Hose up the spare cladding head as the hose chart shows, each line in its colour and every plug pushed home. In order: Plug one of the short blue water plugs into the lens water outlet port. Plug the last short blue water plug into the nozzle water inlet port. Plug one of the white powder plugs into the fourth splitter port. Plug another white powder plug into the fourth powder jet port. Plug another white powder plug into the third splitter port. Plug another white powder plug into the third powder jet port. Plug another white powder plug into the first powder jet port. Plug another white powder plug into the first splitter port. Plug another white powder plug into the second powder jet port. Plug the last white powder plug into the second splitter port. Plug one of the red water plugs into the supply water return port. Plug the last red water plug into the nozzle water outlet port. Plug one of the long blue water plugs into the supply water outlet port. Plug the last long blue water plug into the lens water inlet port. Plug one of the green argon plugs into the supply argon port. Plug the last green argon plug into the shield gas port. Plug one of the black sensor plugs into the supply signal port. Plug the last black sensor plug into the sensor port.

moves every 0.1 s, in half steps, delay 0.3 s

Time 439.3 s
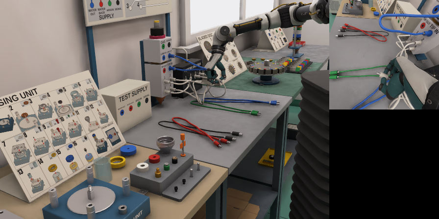C520 R558610641535591477411524461001t518535605i519558607m506545563r490543556l478541551e638539654

R475482538512558492500
R475482531510558493500
R478484522508558494500
R479486512508556497500
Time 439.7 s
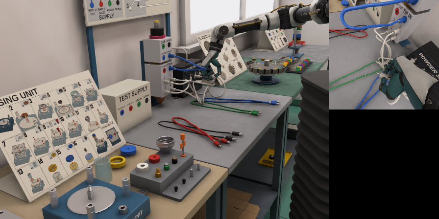C520 R553608650533590471406534498001t518535605i519558607m506545563r490543556l478541551e638540653

R482486505509556499500
R487488502507558500500
R490492499506558501500
R495496503507558503500
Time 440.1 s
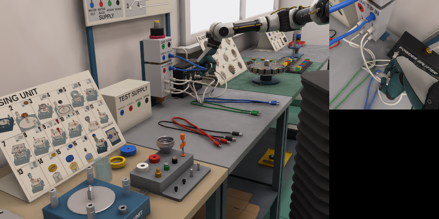C520 R547605656522591464416536540001t518535605i519558607m506545563r490543556l478541551e638543652

R500498507508558504500
R507500510509560503500
R511504512511562505500
R514510514510564508500
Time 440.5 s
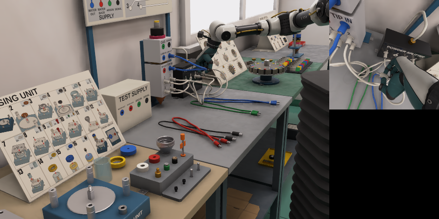C520 R543604657505593463441533574001t518535605i519558607m506545563r490543556l478541551e638547652

R518514517508564509500
R522522519509566511500t502521488
R522528519509566513500
R518534519507566514500
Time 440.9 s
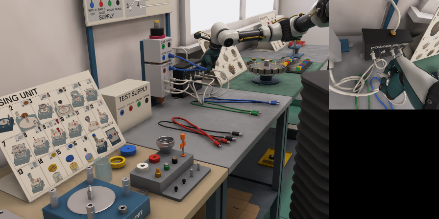C520 R544605660488595470474526593001t518535605i519558607m506545563r490543556l478541551e639554649

R513538523506564516500
R499536527504554514500
R486528529505542511500
R477514523503522505500t503522486
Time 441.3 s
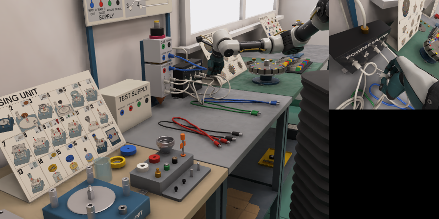C520 R548611666466594490527520594001t517535605i519558607m506545563r490543556l478541551e639568642

R476502514
R487496506
R497496499
hold
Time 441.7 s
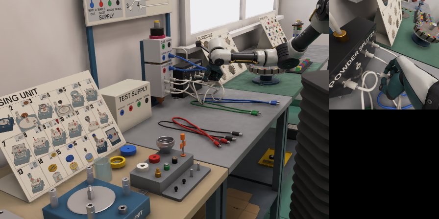C520 R545618672458591504553521582001t517535605i519558607m506545563r490543556l478541551e631580632

R502496499500498500500
R502496499
hold
hold
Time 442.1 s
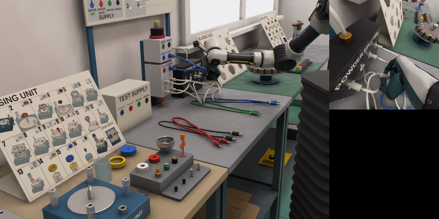C520 R543618673458591504553521582001t517535605i519558607m506545563r490543556l478541551e628580630

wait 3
R481496511500504500500
R464494522499506498500
R460496520
R467496515
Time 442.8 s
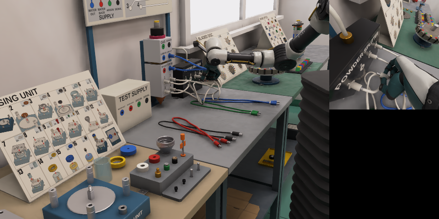C520 R543618673458591504552521583001t517535605i519558607m506545563r490543556l478541551e628580630

R478496510
R487496509
R493496507
R493494504
